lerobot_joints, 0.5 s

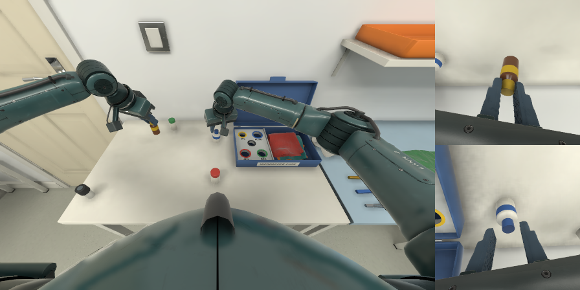R joints 75 14 -80 77 61 -77 46, 573 1 79, 33 13 -93, -31 95 2, 36. L joints 85 58 -82 107 76 -71 30, 526 238 158, 40 -16 -90, 35 94 0, 18. Torso joints 346. Base. Head 0 48. Camera 108 0 492, 67 0 -74, 0 -100 0
{"right_j1.pos": 75.1, "right_j2.pos": 13.6, "right_j3.pos": -80.3, "right_j4.pos": 77.3, "right_j5.pos": 60.7, "right_j6.pos": -76.8, "right_j7.pos": 45.7, "right_grip.pos": 32, "left_j1.pos": 84.7, "left_j2.pos": 58.3, "left_j3.pos": -82.5, "left_j4.pos": 107.3, "left_j5.pos": 76.0, "left_j6.pos": -71.1, "left_j7.pos": 29.9, "left_grip.pos": 16, "t1.pos": 345.7, "forward.pos": 0.0, "left.pos": 0.0, "turn_left.pos": 0.0, "pan.pos": 0.0, "tilt.pos": 48.0}

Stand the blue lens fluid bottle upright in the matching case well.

{"right_j1.pos": 73.5, "right_j2.pos": 12.3, "right_j3.pos": -80.9, "right_j4.pos": 74.1, "right_j5.pos": 59.4, "right_j6.pos": -74.4, "right_j7.pos": 44.4, "right_grip.pos": 32, "left_j1.pos": 84.7, "left_j2.pos": 58.3, "left_j3.pos": -82.5, "left_j4.pos": 107.3, "left_j5.pos": 76.0, "left_j6.pos": -71.1, "left_j7.pos": 29.9, "left_grip.pos": 14, "t1.pos": 345.7, "forward.pos": 0.0, "left.pos": 0.1, "turn_left.pos": 0.0, "pan.pos": -0.1, "tilt.pos": 47.9}
